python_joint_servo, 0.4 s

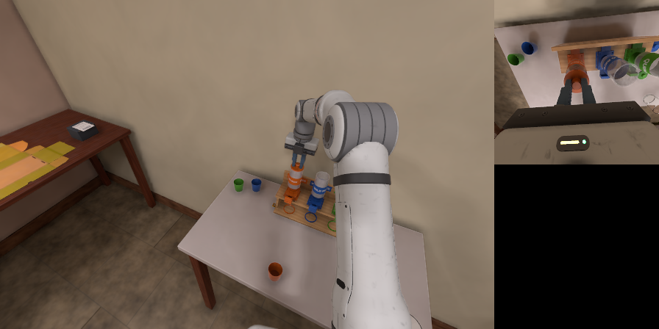R joints -9 43 75 0 63 25, 697 98 293, -1 -1 -100, -28 -96 1, 18. Torso joints 576. Base. Camera 7 166 856, 75 14 -65, 19 -98 0
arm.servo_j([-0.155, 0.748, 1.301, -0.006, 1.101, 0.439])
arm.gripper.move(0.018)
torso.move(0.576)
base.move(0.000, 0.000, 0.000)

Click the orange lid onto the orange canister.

arm.servo_j([-0.155, 0.755, 1.302, -0.006, 1.093, 0.435])
arm.gripper.move(0.032)
